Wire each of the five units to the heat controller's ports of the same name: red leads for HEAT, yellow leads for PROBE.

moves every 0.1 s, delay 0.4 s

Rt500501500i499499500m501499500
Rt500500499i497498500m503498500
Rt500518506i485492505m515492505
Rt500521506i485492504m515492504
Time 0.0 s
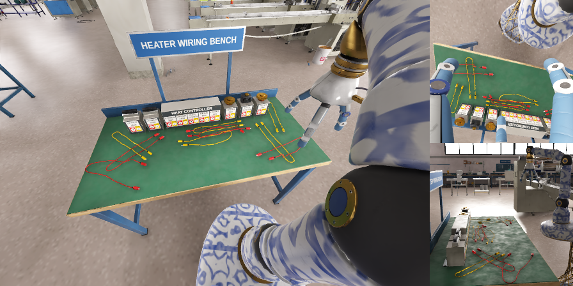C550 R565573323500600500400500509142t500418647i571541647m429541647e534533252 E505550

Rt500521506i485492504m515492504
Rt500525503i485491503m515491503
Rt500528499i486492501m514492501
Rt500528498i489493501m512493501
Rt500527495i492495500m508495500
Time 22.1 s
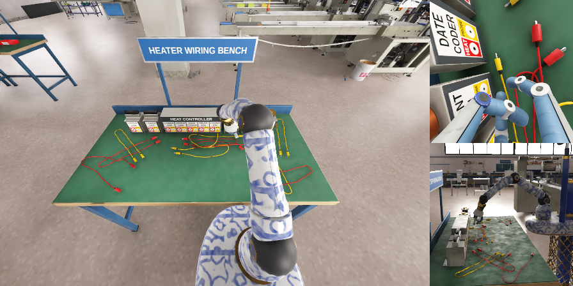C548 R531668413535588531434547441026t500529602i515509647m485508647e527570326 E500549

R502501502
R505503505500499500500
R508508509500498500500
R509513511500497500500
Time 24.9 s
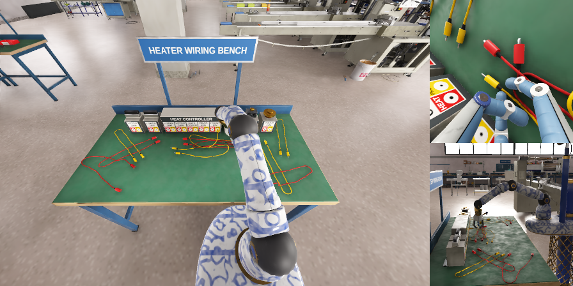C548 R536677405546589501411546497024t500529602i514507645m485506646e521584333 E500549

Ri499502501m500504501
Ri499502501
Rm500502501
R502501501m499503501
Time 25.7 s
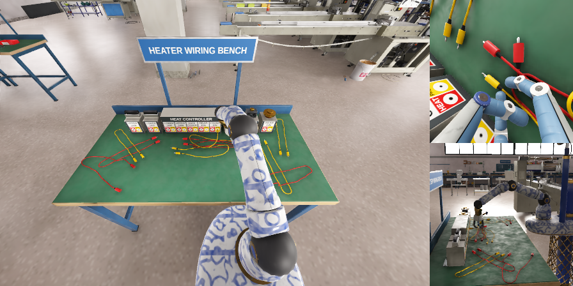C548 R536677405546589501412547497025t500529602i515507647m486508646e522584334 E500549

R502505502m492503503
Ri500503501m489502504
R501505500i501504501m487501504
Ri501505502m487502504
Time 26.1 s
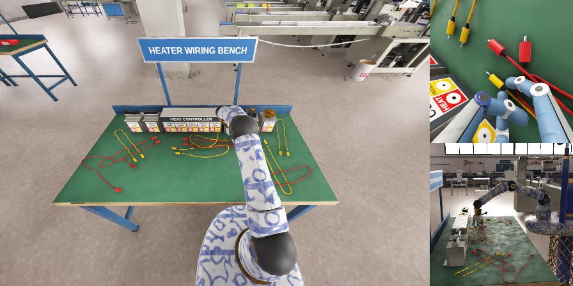C548 R538676407547588503412547496024t500529602i514508646m488510646e522585334 E500549

hold
Ri494497500m508500500
Ri488493493m516497493
hold
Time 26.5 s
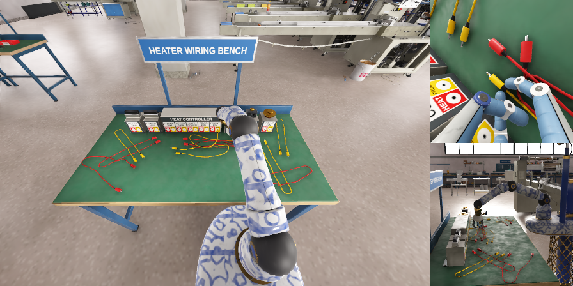C548 R538677407547588503412547496025t500529602i514508645m483505646e522585334 E500549

Ri491495493
Ri493498496m506500497
Ri492498496
Rt500499498
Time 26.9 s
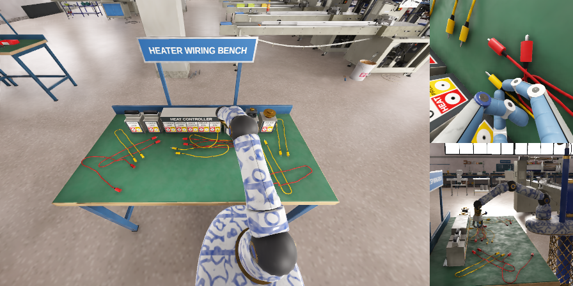C548 R538678407547588503412547496015t500529602i508503643m490502643e522585334 E500549

Ri491497495
Rt500499498
hold
hold
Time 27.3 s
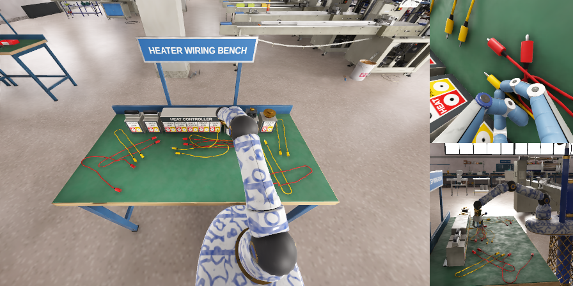C548 R538678407547588503412547496015t500528602i507502642m490502643e522586334 E500549

R500494500
R500488500500499500500
R500482499500494500500
R500478499499487500500
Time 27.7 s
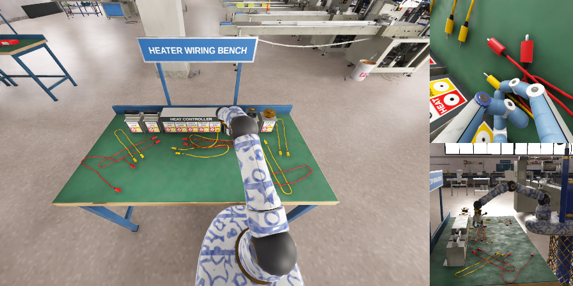C548 R538678407547588503412547496014t500528600i507502642m489502643e522585334 E500549

R500477497499476500500
R500479496500468500500
R499482494500463499500
R496485493500461499500
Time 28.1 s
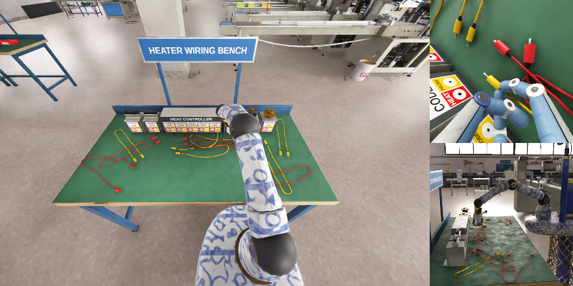C548 R538671407547588507413547488014t500527600i507502642m489502643e523579331 E500549

R494490490499459499500
R493494489499460500500
R491500491500461500500
R490506496500462500500
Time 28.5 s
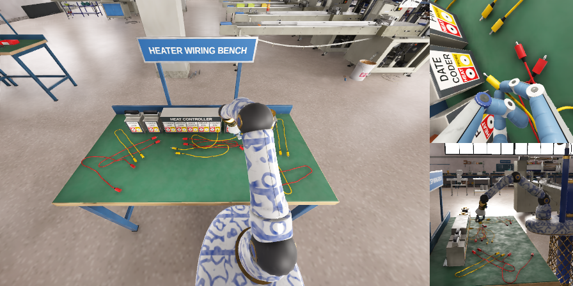C548 R537664406539587529430549447014t500528600i507502642m489502643e527563321 E500549

R493509502500466500500
R498510508500471501500
R500511512500478501500
R501511514500485501500
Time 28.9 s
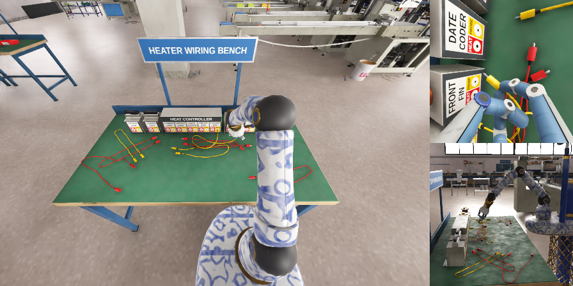C548 R533663403518587546471549418014t500528600i506502641m489502643e535555314 E500549

R501509512500492501500
R501506509
R501503505
hold
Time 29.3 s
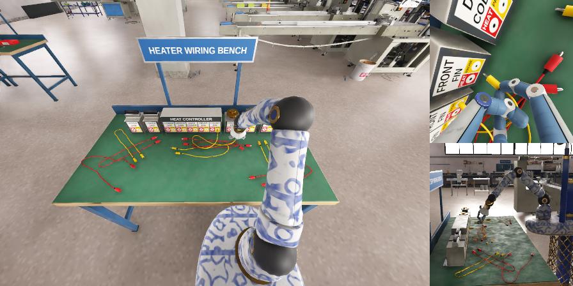C548 R531667407501587550499550413014t500527600i506502641m489502643e546559317 E500549

hold
hold
R499500501
R499501503499500500500
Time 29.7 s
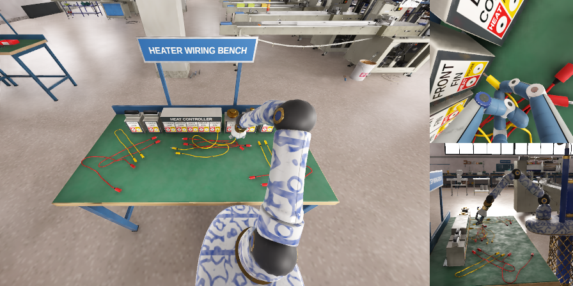C548 R532669410499587550501550413014t500528600i506502641m489502643e549561318 E500549

R498501506498500499500
R499500508497500500500
R499500508497500500500
R501500507
R500500506
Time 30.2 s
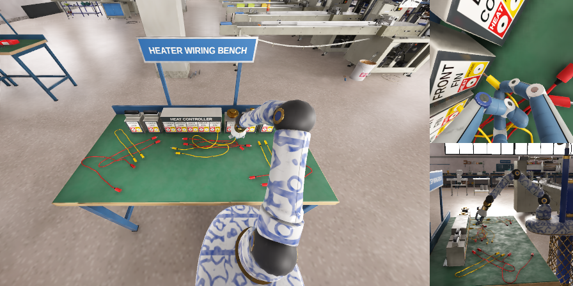C548 R531669411500587549501549413014t500527600i506502641m489502643e549563320 E500549

R500500504
R500500503
hold
hold
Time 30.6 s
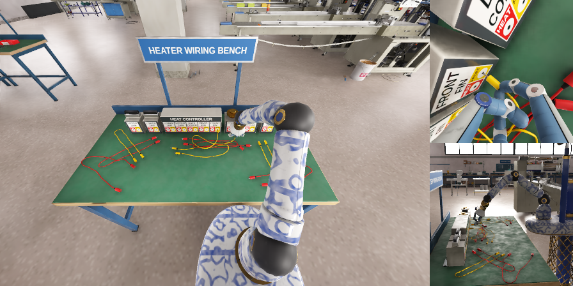C548 R531669414500589546501546411014t500528600i506502641m489502643e551566322 E500549

hold
R500499504
R500499506
R499498508
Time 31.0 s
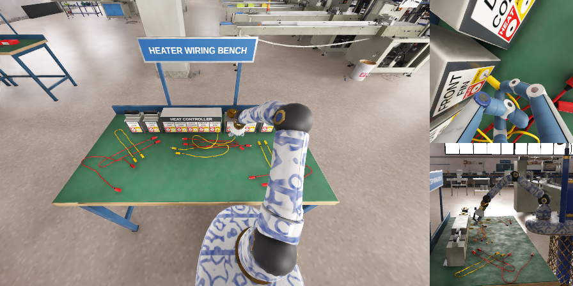C548 R531669415500589546501546411014t500527600i506502642m489503643e551566322 E500549

R499498509
R500497511
R500498511t500500499
R500498511i492492494m507495496
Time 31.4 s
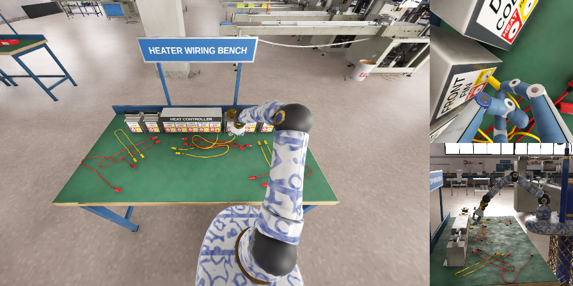C548 R531669416500589546501546411015t500527600i506503642m489504644e551567323 E500549

R499498510t500500501
R500498510m506492496
Rt500501502i492490494m507493496
R500499509
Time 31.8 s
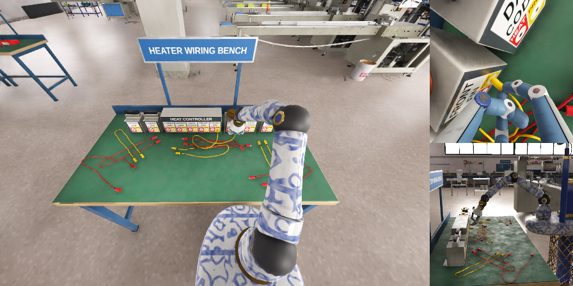C548 R531668419500589546501546411018t500528599i506508643m489508644e552569325 E500549

hold
hold
hold
R500501503
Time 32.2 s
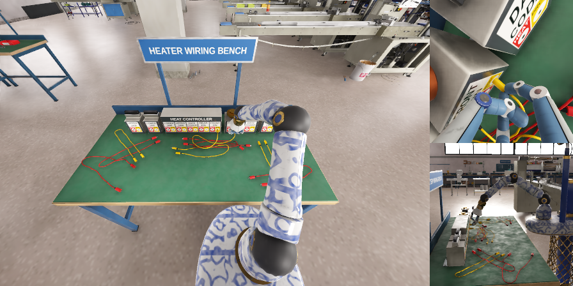C548 R531667420500589545501545411022t500528601i506512643m489512645e552570325 E500549

R500503500
R500504496
R500503494
R500503494
R500502495t500500501i492496495m507499497
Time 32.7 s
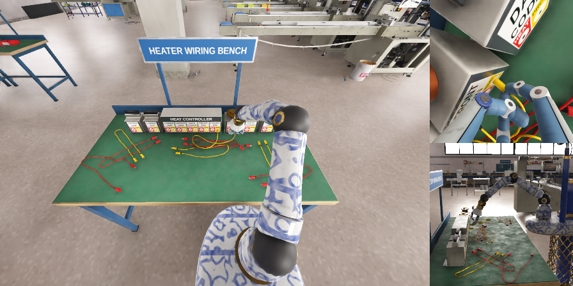C548 R531667419500589546501546411021t500529601i506510643m489510645e552569325 E500549

R500501496i491498495m509501497
Rt500499498m510502496
Ri491499495
Rm510502496
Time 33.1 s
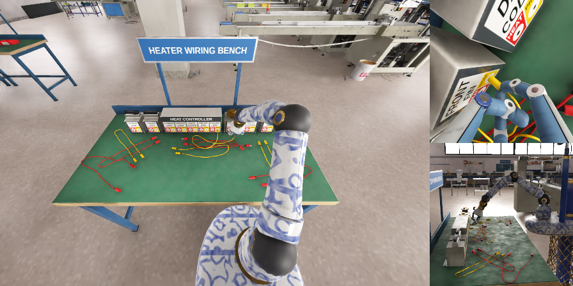C548 R531669417500588547501547412015t500529602i506502642m489503643e551568323 E500549

Ri508504502m494503499
Ri506504500
hold
Rt500500501i507505501m492505501
Ri506504504m497503503
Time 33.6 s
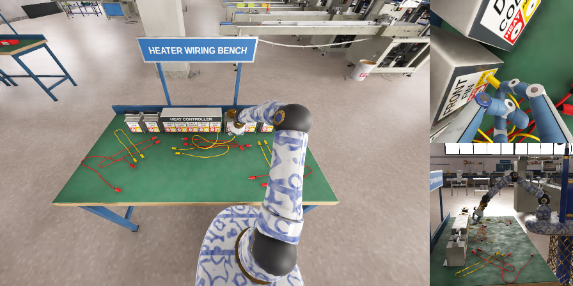C548 R531669416500588547501547412013t500528600i506501641m490503643e551567323 E500549

Rt500501502i503503504m501502503
Ri500501503m504500502
Rt500500499i499501502m503500502
Rt500499497
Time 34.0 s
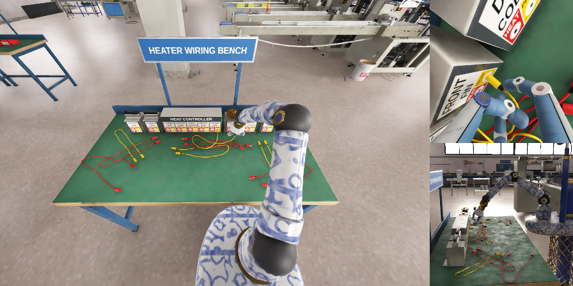C548 R531669416500589546501546411026t500528600i514507643m482508643e551567323 E500549

Rt500499498i500500501
hold
hold
R500497497
R500492493t500500501
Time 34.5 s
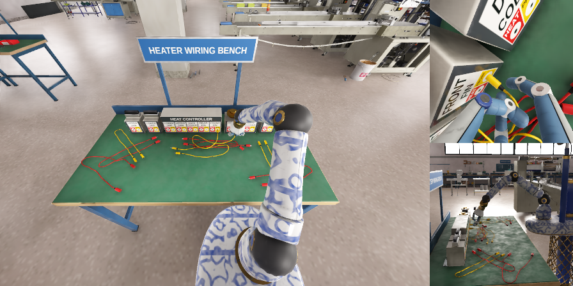C548 R531669416500589546501546411025t500528599i515509647m485508646e551567323 E500549

R500486488t500501502
R500482484
R500482482t500501502
R500485483
R500491487t500500501
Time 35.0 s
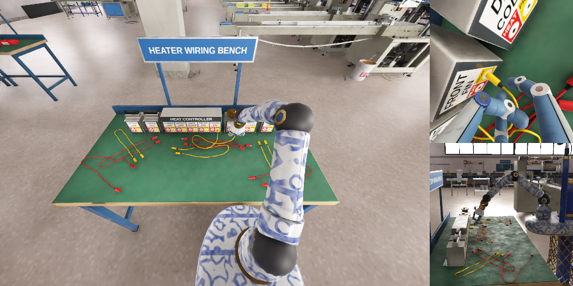C548 R531666414500588547501547412025t500528600i515509647m485508646e551564320 E500549

R500496491
R500498496
hold
R500500500
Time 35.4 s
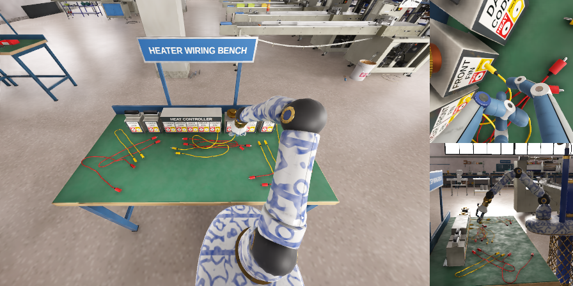C548 R531660407500588547501547412026t500529602i515509647m485508646e551558314 E500549

hold
hold
B500506500
B500516500
B500527500
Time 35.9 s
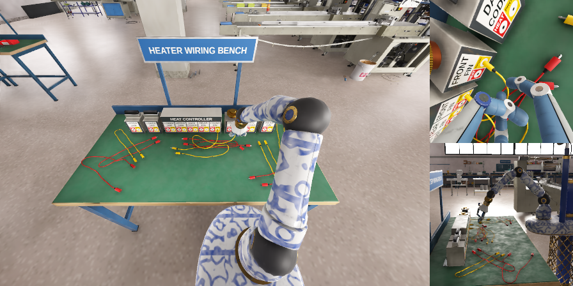C548 R531659406500589547501547411026t500529602i515509647m485508646e551557313 E500549

B500537500
B499544500
B499548500
B499549501
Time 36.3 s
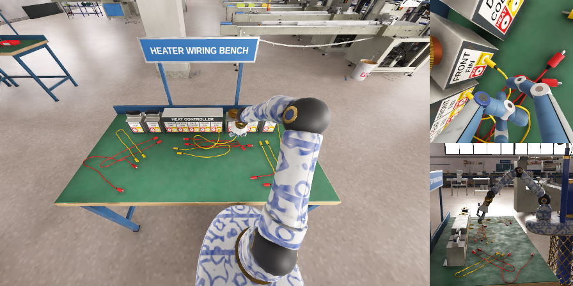C548 R531659406500589546501546411026t500528603i515509647m485508646e551557313 E500549

B500547501
B500542500
B500534500
B500524500
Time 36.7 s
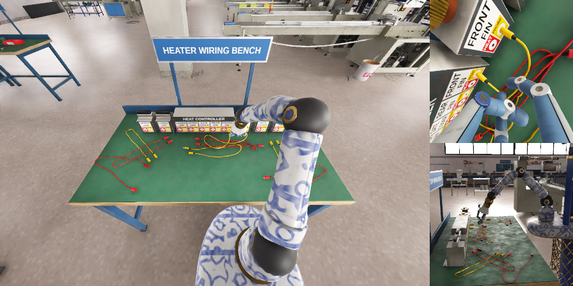C548 R531659406500589547501547411026t500529602i515509647m485508646e551557313 E500549

B500513500
hold
hold
hold
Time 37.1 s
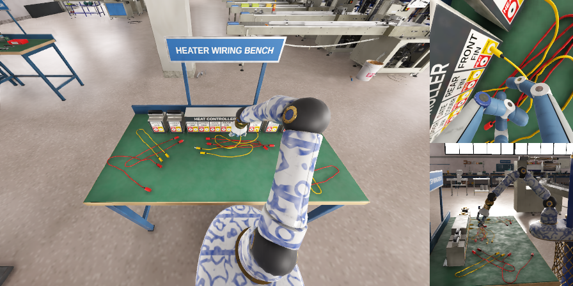C548 R531659406500589546501546411026t500528603i515509647m485508646e552557313 E500549

hold
hold
hold
hold
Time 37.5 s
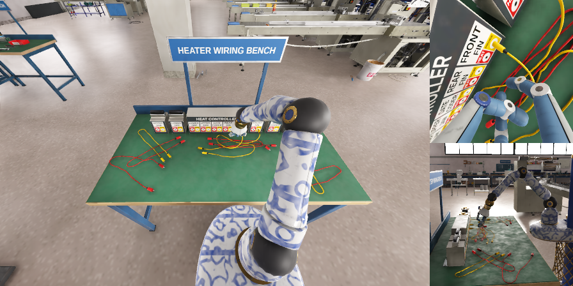C548 R531659406500589546501546411026t500529602i515509647m485508646e551557313 E500549

R499500499
R496500495
R492500490500501500500
R489499486500509500500
R487500483500518500500
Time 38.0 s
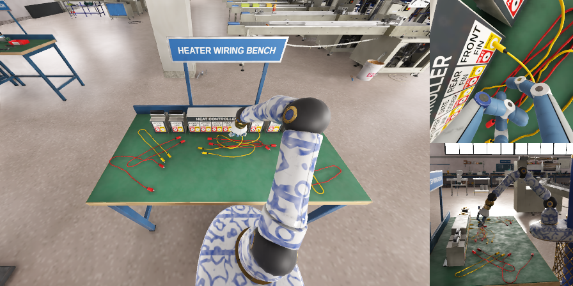C548 R531659406500589546501546411026t500529602i515509647m485508646e551557313 E500549

R485499484501529500500
R486499486501538499500
R488499488501542499500
R489500489500544499500
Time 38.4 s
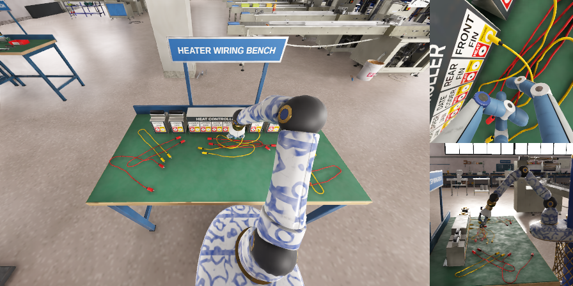C548 R527660400505589546490546412026t500528603i515509647m485508646e543553311 E500549

R490500490500544499500
R489500491500544499500
R490500492501544500500
R491501493501544500500
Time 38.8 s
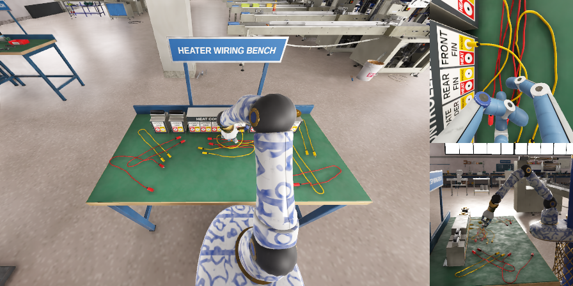C548 R522660395529589536444546431026t500529602i515509647m485508646e527554312 E500549

R492501493500544500500
R491501494500544500500
R492501494500544500500
R492501494500543500500
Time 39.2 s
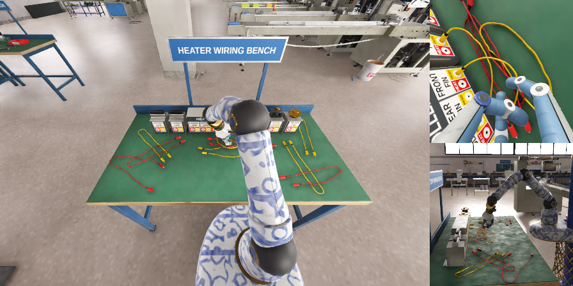C548 R519660391545589512414546478026t500528603i515509647m485508646e517563318 E500549

R493502494500543500500
R493502494500543500500
R494502495500544500500
R494502495500544500500
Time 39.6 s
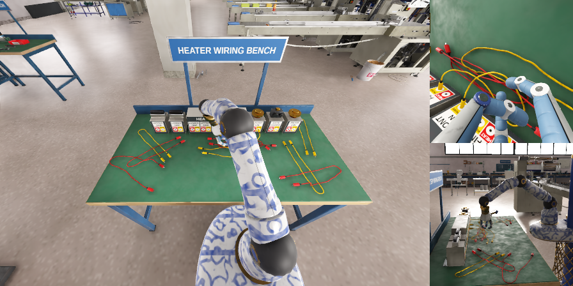C548 R515661387543589483418546533026t500529602i515509647m485508646e514575326 E500549

R494502495500543500500
R494503495501543500500
R493503496501544500500
R492503497500544500500
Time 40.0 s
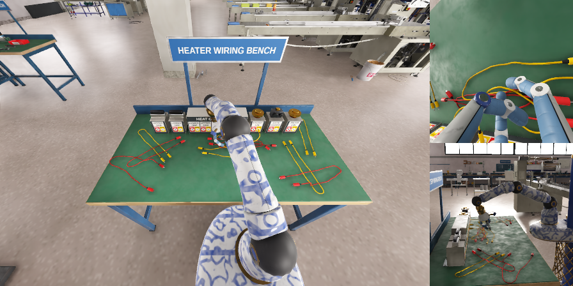C548 R512661384525588460453547575026t500529602i515508647m485508646e516585333 E500549

R492503499500544501500
R492504501501544501500
R494504504501544500500
R494504506501544500500
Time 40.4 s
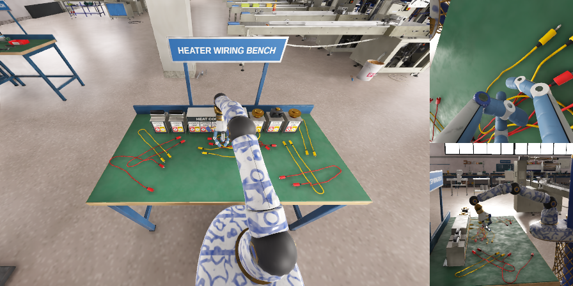C548 R508662382497588453506547588026t500529602i515508647m485508646e522586334 E500549

R495504507501544500500
R496504508501543500500
R497504511501543500500
R497504512501542501500
